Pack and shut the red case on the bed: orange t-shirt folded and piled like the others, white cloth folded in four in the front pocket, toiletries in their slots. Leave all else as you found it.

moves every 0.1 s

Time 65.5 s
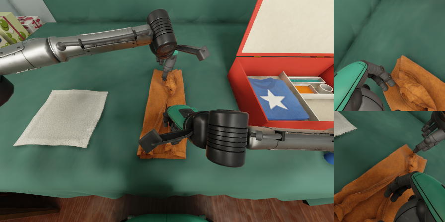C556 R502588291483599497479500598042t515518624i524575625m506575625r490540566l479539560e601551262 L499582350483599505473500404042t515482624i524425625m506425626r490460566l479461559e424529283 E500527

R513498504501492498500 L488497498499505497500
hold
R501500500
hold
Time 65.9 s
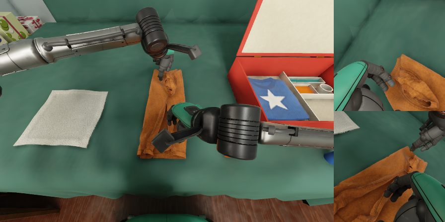C556 R505588292485599496472499596042t515518624i524575625m506575625r490540566l479539560e605549260 L496582349486599505469500405042t515482624i524425625m506425626r490460566l479461559e420529282 E500527

R501500502 L499499500
R508500512499501502500e508492495 L491499502499499496500
R517500524498501504500 L483500505498499492500
R521500534498501505500 L478501507496499489500
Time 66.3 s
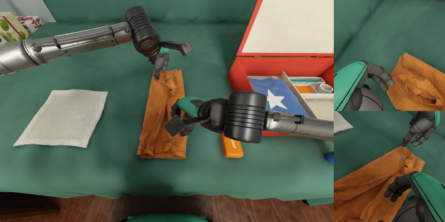C556 R510588298482598495473500596042t515518624i524575625m506575625r490540566l479539560e608546257 L492582351494600502470500405042t515482624i524425625m506425626r490460566l479461559e416530280 E500527

R522499539498501506500 L478502507496499487500e477505489
R520499543498502506500 L478504508496498487500
R518499546499502506500 L480504509496498487500
R515500548499502505500 L483506509496498488500
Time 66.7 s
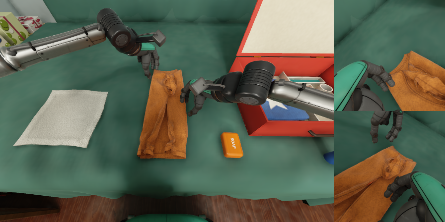C556 R517588317473596492475501597042t515518624i524575625m506575625r490540566l479539560e611544254 L484584354512599496472500404042t515482624i524425625m506425626r490460566l479461559e407533276 E500527

R512501549499502505500e492499510 L487508510497499489500
R507501550500502504500e487500516 L492509510498499491500
R503502550500503503500e482502520 L497509510498498492500
R498506548 L501512509498498493500
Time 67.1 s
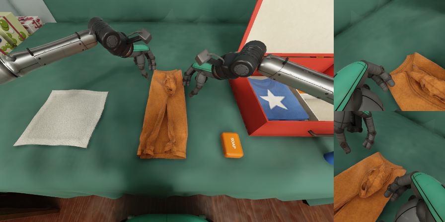C556 R520589338468594492478501597042t515518624i524575625m506575625r490540566l479539560e606544260 L482588358525597493474500403042t515482624i524425625m506425626r490460566l479461559e406537274 E500527

R494510547500502501500 L504514510499498494500
R490514544501502501500 L508516510499498495500
R487516541501502501500 L511517509499498496500
R485517537501502500500 L512516508499498497500
